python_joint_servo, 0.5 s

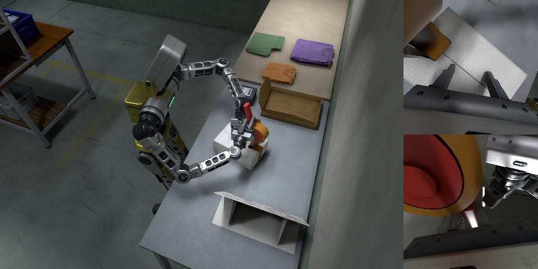R joints 38 15 -35 83 133 -42 75, 530 46 312, 22 92 33, -89 33 -32, 22. L joints 83 37 -97 94 98 -54 -30, 477 56 120, 6 -48 -88, -99 -13 0, 70. Torso joints 437. Base. Camera 582 -974 1411, -19 60 -77, 96 26 -4
right.servo_j([0.671, 0.256, -0.605, 1.445, 2.313, -0.726, 1.309])
right.gripper.move(0.022)
left.servo_j([1.447, 0.640, -1.686, 1.635, 1.710, -0.945, -0.531])
left.gripper.move(0.070)
torso.move(0.437)
base.move(0.000, 0.000, 0.000)

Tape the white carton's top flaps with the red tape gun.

right.servo_j([0.666, 0.257, -0.608, 1.438, 2.313, -0.725, 1.315])
right.gripper.move(0.000)
left.servo_j([1.375, 0.580, -1.535, 1.199, 2.004, -1.304, -1.373])
left.gripper.move(0.080)
